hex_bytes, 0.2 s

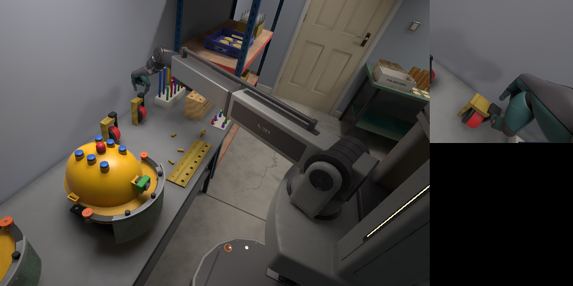R -247 604 1010, 0 100 1, -93 0 37, 17, tips 15 22 122, 15 73 123, 6 36 87, -8 31 78, -18 32 71. Base. Camera 782, 12 65 75, 98 -18 0

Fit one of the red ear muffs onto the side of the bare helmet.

8067FF892800800800CF9800800800800800800800800800800800800800800800800800800
